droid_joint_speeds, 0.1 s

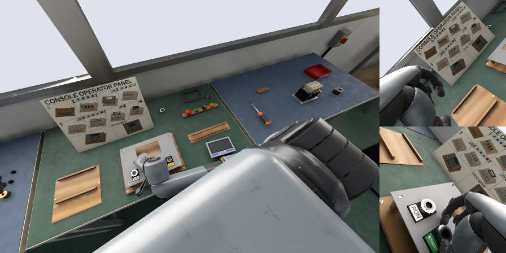R joints 8 26 -70 111 -17 -69 62, 374 36 56, 2 0 -100, 95 31 1, 10, tips 11 29 108, 26 66 109, 6 45 64, -14 42 57. L joints 50 129 -73 138 108 -22 -9, 419 395 291, 0 0 -100, -91 42 0, 19, tips 18 -21 108, 26 -70 109, 6 -44 75, -13 -40 67. Torso joints 825. Base. Head -33 57. Camera 108 -35 716, 45 -29 -84, -54 -84 0

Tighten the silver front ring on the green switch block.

[-0.34, -0.66, 0.10, -0.41, -0.78, -0.79, 0.98, 1.00, 0.000, 0.000, 0.000, 0.000, 0.000, 0.000, 0.000, 0.000, 0.000, 0.000, 0.000, 0.000, 0.00, 0.02, 0.00, 0.02, 0.00, 0.00, 0.01, 0.80, 0.000, 0.000, 0.000, 0.000, 0.000, 0.000, 0.000, 0.000, 0.000, 0.000, 0.000, 0.000, 0.000, 0.000, 0.000, 0.00, 0.00, 0.00]
